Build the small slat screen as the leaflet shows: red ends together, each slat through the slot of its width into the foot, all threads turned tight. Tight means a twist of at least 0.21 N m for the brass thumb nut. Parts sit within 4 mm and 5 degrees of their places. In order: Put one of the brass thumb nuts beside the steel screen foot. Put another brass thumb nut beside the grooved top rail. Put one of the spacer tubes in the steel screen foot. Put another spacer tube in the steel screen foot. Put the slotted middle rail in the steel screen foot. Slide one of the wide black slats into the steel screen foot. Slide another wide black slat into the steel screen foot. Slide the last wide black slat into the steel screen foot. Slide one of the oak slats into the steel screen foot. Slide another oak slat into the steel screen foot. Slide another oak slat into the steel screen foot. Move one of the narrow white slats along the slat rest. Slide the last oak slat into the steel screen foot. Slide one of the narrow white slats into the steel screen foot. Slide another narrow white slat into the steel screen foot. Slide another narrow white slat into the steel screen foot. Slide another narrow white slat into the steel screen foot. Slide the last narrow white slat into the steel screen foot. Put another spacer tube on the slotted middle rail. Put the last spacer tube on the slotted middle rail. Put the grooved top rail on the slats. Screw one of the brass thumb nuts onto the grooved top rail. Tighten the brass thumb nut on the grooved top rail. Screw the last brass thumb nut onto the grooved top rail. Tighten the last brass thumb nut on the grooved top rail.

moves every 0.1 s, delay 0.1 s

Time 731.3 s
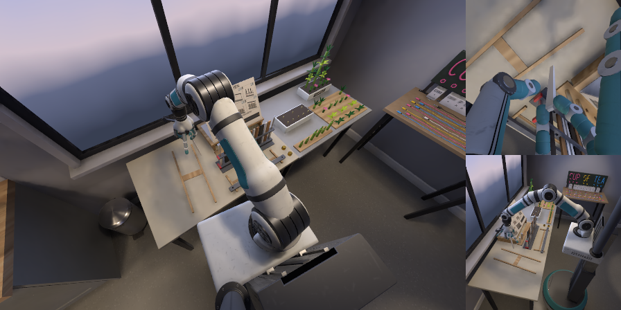C557 R435690406500600500591500542025t500480645i605466636m513517647r488516647l392465634e486569339

hold
hold
hold
hold
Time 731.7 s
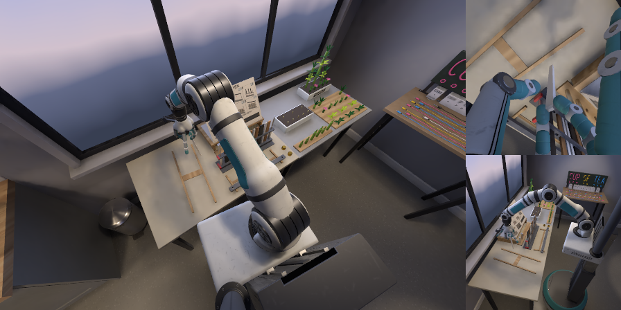C557 R435690406500600500591500542025t500480645i605466636m513517647r488516647l392465634e486569339

hold
hold
hold
hold
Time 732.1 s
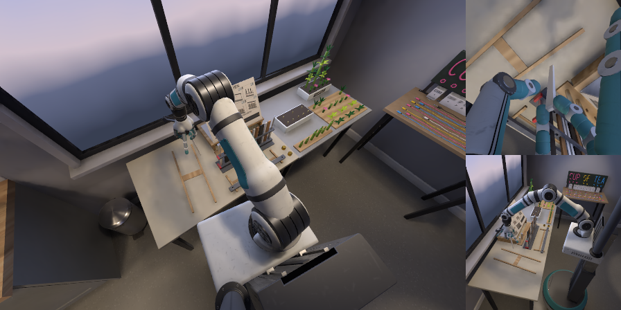C557 R435690406500600500591500542025t500480645i605466636m513517647r488516647l392465634e486569339

R503497499500499500500t500503499m497497498r503497498
R505496500500497500500t500506497i500500499m495495496r505495496l502501502
R508493500500495500500t500506497i498501502l505502504
R510490500500493500500t500504498i497501502m495496497r505496497l506502505
